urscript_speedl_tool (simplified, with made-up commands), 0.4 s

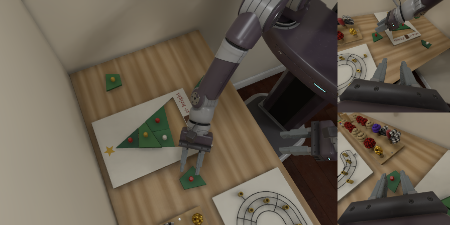R 62 820 191, -17 63 -76, -98 0 22, 37. L 329 721 241, -73 66 17, 22 0 98, 37. Camera 892, 0 91 42, 100 0 0

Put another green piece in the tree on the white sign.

right: speedl(in_tool([-0.034, -0.026, 0.097, -0.02, -0.02, 0.01]), a=5)
right: rq_move(156)
left: speedl(in_tool([0.000, -0.001, 0.000, 0.00, 0.00, 0.00]), a=5)
left: rq_move(155)
